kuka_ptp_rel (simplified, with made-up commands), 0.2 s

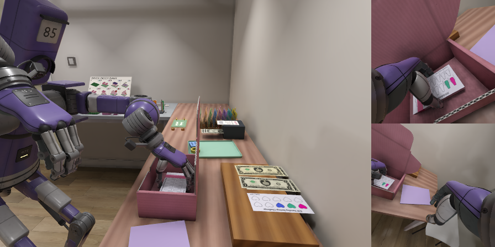R joints 148 58 -81 108 80 -88 50, 556 -225 1000, 0 0 -100, 100 0 0, 30, tips 15 25 124, 21 69 125, 4 69 125, -12 70 122. L joints 124 22 -86 86 50 -86 80, 655 46 809, 0 0 -100, -97 -26 0, 74, tips 15 -3 125, 21 -91 126, 4 -92 125, -12 -92 121. Torso joints 242. Base. Camera 876 -445 1170, -33 90 -29, 94 35 0

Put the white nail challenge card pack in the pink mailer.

R: GRIP(29.8)
L: GRIP(78.2)
L: SET_thumb({thumb_x -0.1, thumb_y 7.2, thumb_z -0.2})
L: SET_index({index_x 0.1, index_y -5.1, index_z -0.2})
L: SET_middle({middle_x -0.2, middle_y -4.4, middle_z 0.0})
L: SET_ring({ring_x -0.2, ring_y -4.3, ring_z -0.1})
